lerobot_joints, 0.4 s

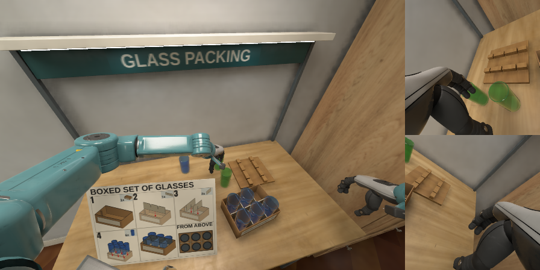R joints 65 77 -77 109 -118 46 -149, 466 -373 228, 0 0 -100, 98 17 0, 58, tips 15 10 124, 22 84 126, 4 83 125. L joints 69 29 -87 92 38 -61 59, 532 86 173, 0 0 -100, -97 25 0, 65, tips 15 -7 125, 21 -86 125, 4 -87 125. Torso joints 466. Base. Camera 109 24 685, 75 22 -62, 28 -96 0
{"right_j1.pos": 64.9, "right_j2.pos": 77.0, "right_j3.pos": -76.8, "right_j4.pos": 109.1, "right_j5.pos": -118.3, "right_j6.pos": 46.0, "right_j7.pos": -148.9, "right_grip.pos": 61, "right_thumb_x.pos": 15.2, "right_thumb_y.pos": 10.1, "right_thumb_z.pos": 124.4, "right_index_x.pos": 21.6, "right_index_y.pos": 83.6, "right_index_z.pos": 125.8, "right_middle_x.pos": 4.2, "right_middle_y.pos": 83.3, "right_middle_z.pos": 125.4, "left_j1.pos": 69.3, "left_j2.pos": 29.2, "left_j3.pos": -86.7, "left_j4.pos": 92.3, "left_j5.pos": 38.4, "left_j6.pos": -60.7, "left_j7.pos": 59.4, "left_grip.pos": 67, "left_thumb_x.pos": 15.1, "left_thumb_y.pos": -7.0, "left_thumb_z.pos": 124.7, "left_index_x.pos": 21.2, "left_index_y.pos": -86.4, "left_index_z.pos": 125.4, "left_middle_x.pos": 4.0, "left_middle_y.pos": -86.7, "left_middle_z.pos": 125.4, "t1.pos": 466.0, "forward.pos": 0.0, "left.pos": 0.0, "turn_left.pos": 0.0}

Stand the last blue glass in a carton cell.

{"right_j1.pos": 64.9, "right_j2.pos": 77.0, "right_j3.pos": -76.8, "right_j4.pos": 109.1, "right_j5.pos": -118.3, "right_j6.pos": 46.1, "right_j7.pos": -148.9, "right_grip.pos": 61, "right_thumb_x.pos": 15.2, "right_thumb_y.pos": 9.9, "right_thumb_z.pos": 124.4, "right_index_x.pos": 21.5, "right_index_y.pos": 84.0, "right_index_z.pos": 125.8, "right_middle_x.pos": 4.2, "right_middle_y.pos": 83.5, "right_middle_z.pos": 125.4, "left_j1.pos": 71.1, "left_j2.pos": 40.7, "left_j3.pos": -87.4, "left_j4.pos": 88.3, "left_j5.pos": 48.8, "left_j6.pos": -49.1, "left_j7.pos": 44.7, "left_grip.pos": 68, "left_thumb_x.pos": 15.2, "left_thumb_y.pos": -6.7, "left_thumb_z.pos": 124.7, "left_index_x.pos": 21.1, "left_index_y.pos": -86.6, "left_index_z.pos": 125.4, "left_middle_x.pos": 4.0, "left_middle_y.pos": -86.9, "left_middle_z.pos": 125.4, "t1.pos": 465.8, "forward.pos": 0.1, "left.pos": -0.1, "turn_left.pos": 0.0}
